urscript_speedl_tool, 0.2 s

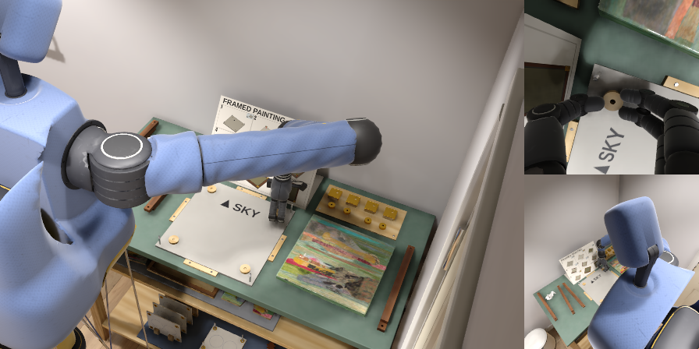R 133 1549 1402, 0 100 0, -18 0 -98, 21, tips 0 -22 159, 15 22 160, -15 22 160. Base. Camera 1571, 3 70 72, 100 -5 0

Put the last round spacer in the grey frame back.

speedl(in_tool([0.002, 0.002, 0.007, 0.00, 0.00, 0.00]), a=5)
rq_move(244)
set_thumb([0.000, 0.000, 0.000])
set_index([0.000, 0.000, 0.000])
set_middle([0.000, 0.000, 0.000])
set_base([0.000, 0.000, 0.00])
